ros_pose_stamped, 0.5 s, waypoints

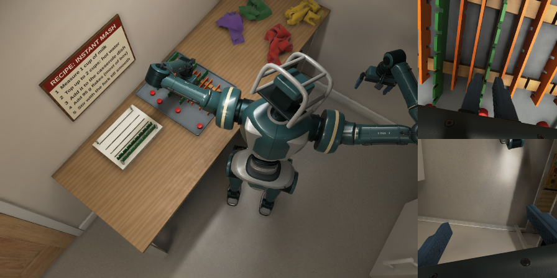R 313 -365 1161, 0 0 -100, 0 100 0, 110. L 284 493 879, -1 0 -100, -36 -93 0, 17. Base. Camera -610 72 2379, 38 14 -91, 27 -96 -3
right_pose: {position: {x: 0.3130, y: -0.3647, z: 1.1607}, orientation: {x: 0.000, y: 1.000, z: 0.000, w: 0.000}}
right_gripper: {position: 0.1100}
left_pose: {position: {x: 0.2845, y: 0.4932, z: 0.8786}, orientation: {x: -0.984, y: 0.181, z: 0.003, w: 0.001}}
left_gripper: {position: 0.0171}
base: {forward: 0.0000, left: 0.0000, turn_left: 0.000}

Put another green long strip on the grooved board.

right_pose: {position: {x: 0.3132, y: -0.3644, z: 1.1608}, orientation: {x: 0.000, y: 1.000, z: 0.000, w: 0.000}}
left_pose: {position: {x: 0.2832, y: 0.4919, z: 0.8390}, orientation: {x: -0.983, y: 0.181, z: 0.003, w: 0.001}}
base: {forward: -0.0001, left: 0.0000, turn_left: 0.000}
